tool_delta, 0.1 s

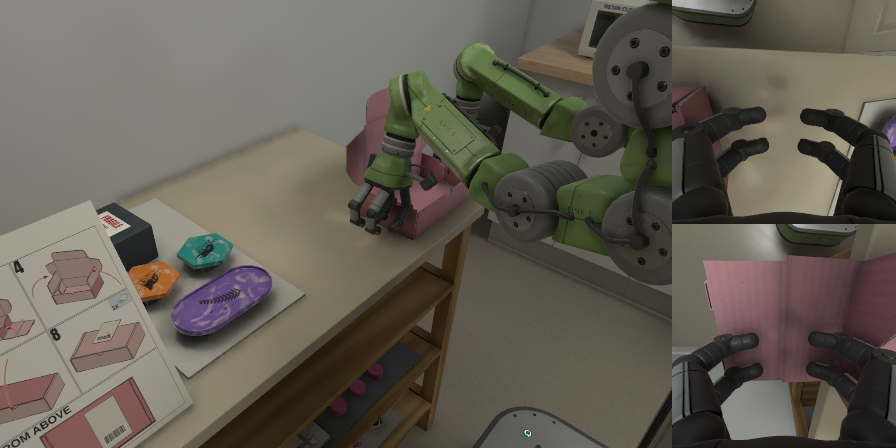R 291 596 1101, -6 100 -7, -61 -9 -79, 47, tips 18 -31 131, 18 31 130, -18 31 131, -18 -31 131. L 79 556 790, -22 94 -25, -63 -33 -70, 32, tips 18 23 130, 18 -25 131, -18 -23 131, -18 23 130. Base. Camera 603, 1 57 82, 100 -1 0

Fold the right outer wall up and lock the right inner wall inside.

R500500501500500500501t500500500i500500500m500500500r500500500 L494497481505496500498t500499500i500502499m500500500r500499500 B500500500
